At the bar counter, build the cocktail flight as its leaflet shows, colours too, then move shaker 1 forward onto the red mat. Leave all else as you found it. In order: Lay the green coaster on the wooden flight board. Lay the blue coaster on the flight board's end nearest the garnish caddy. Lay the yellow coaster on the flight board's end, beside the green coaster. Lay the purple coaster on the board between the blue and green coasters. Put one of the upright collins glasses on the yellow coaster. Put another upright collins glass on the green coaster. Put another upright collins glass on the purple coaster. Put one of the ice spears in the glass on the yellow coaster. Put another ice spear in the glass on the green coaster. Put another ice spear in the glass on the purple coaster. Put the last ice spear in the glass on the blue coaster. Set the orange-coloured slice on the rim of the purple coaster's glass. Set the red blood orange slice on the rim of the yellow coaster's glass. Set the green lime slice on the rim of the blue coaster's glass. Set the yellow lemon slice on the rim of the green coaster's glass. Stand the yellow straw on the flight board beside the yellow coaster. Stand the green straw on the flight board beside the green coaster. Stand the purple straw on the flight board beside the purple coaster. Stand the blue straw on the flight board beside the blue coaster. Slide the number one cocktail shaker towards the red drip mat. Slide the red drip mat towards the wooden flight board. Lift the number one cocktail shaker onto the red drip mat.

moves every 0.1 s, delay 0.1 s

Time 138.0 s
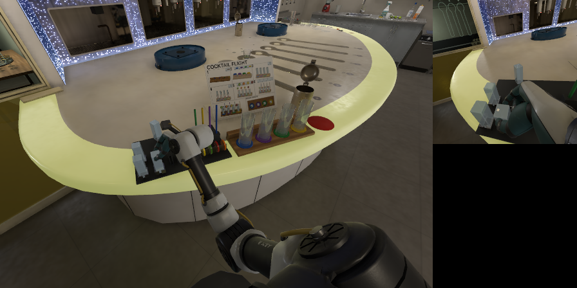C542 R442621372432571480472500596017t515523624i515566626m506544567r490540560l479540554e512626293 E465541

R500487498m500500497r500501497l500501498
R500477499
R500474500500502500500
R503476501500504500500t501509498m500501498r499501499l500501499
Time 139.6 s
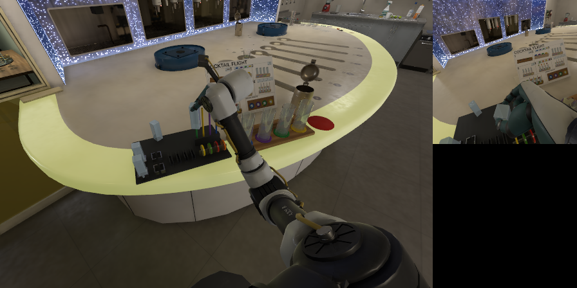C542 R482581395431571516523500597018t515523624i515566626m506545562r490543556l478541551e535610317 E465541

R550477519500516500500
R551478520500516500500
R551480519500515500500
R552482519500515499500
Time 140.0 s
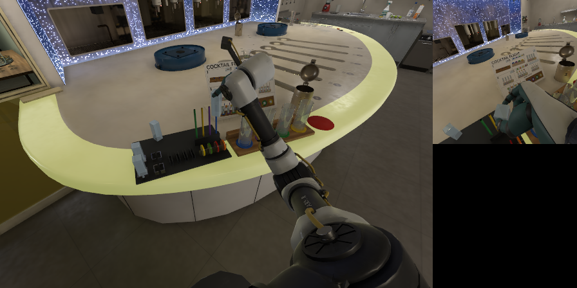C542 R502573404436571531543500590018t515523624i515566626m506545562r490543556l478541551e551601321 E465541

R553483518500515499500
R554484518501516500500
R554485518501515500500
R554486517500514500500
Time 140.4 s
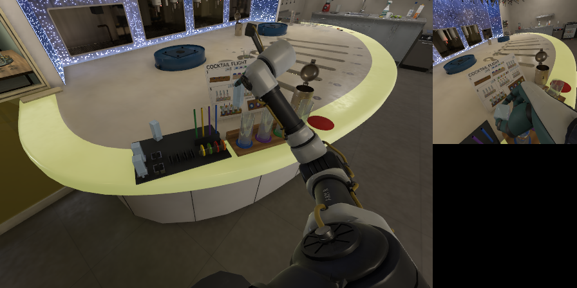C542 R524567412444571543561500579018t515523624i515566626m506545562r490543556l478541551e566591322 E465541

R553488517500514500500
R554489517500514499500
R554490517500513499500
R555491517500513500500
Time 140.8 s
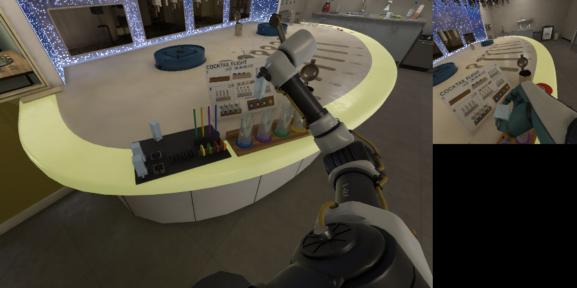C542 R546563420453571552575500567018t515523624i515566626m506545562r490543556l478541551e577580320 E465541

R555492516501513500500
R556493516501512500500
R555495516501511499500
R555497516500510499500
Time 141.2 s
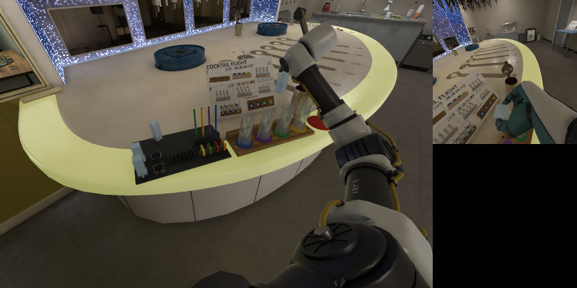C542 R568561427462571560584500554018t515523624i515566626m506545562r490543556l478541551e582574319 E465541

R555500516500510499500
R555502516500509500500
R552508516501508500500
R548513514501507499500
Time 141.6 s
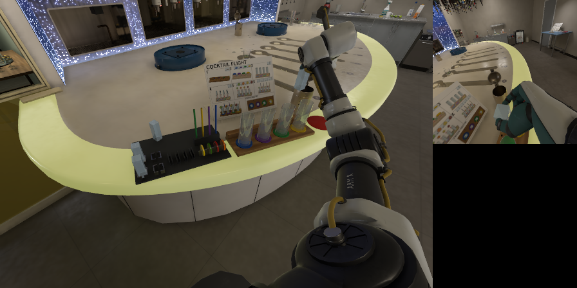C542 R591562434469571563590500543018t515523624i515566626m506545562r490543556l478541551e577573323 E465541

R537520511500506499500
R525524507500504499500
R512525503
R504523499
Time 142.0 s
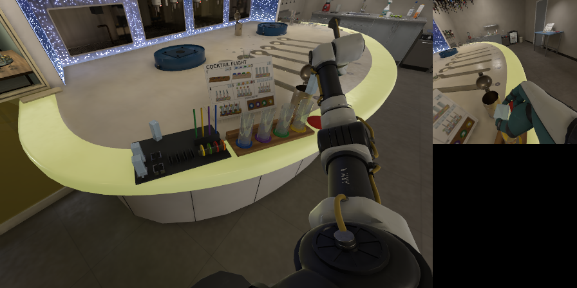C542 R605571439474571565593500537018t515523624i515566626m506545562r490543556l478541551e571571327 E465541

R500514497501501500500
hold
hold
hold
